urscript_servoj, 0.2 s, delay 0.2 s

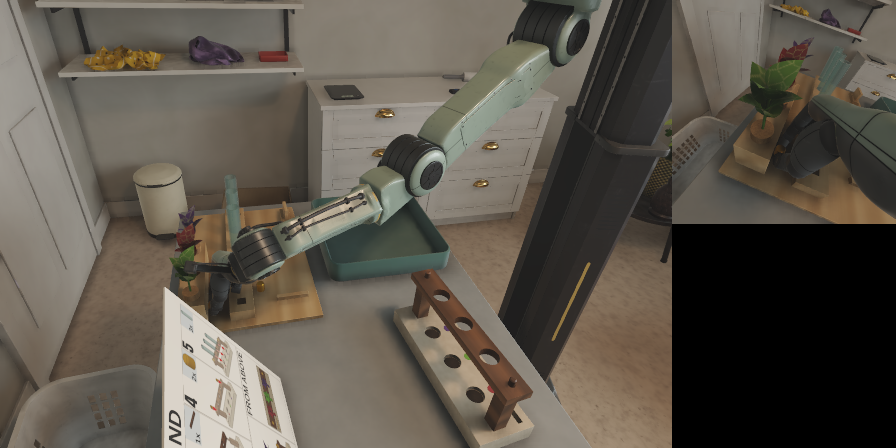R joints -39 53 31 -41 -84 123, 736 346 28, 32 10 -94, 30 -96 0, 3, tips 19 40 148, 21 71 150, 8 52 80, -13 49 72. Torso joints 607. Base. Camera 459 975 671, 4 -83 -56, -100 -7 3
servoj([-0.6880, 0.9316, 0.5382, -0.7225, -1.4728, 2.1487])
rq_move(249)
set_thumb([0.019, 0.040, 0.148])
set_index([0.021, 0.071, 0.150])
set_middle([0.008, 0.052, 0.080])
set_ring([-0.013, 0.049, 0.072])
set_torso([0.607])
set_base([0.000, 0.000, 0.0000])

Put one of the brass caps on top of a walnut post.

servoj([-0.6922, 0.8484, 0.7883, -0.7165, -1.5754, 2.0128])
rq_move(255)
set_thumb([0.021, 0.051, 0.145])
set_index([0.023, 0.060, 0.147])
set_middle([0.008, 0.053, 0.077])
set_ring([-0.013, 0.051, 0.068])
set_base([0.000, 0.000, -0.0002])
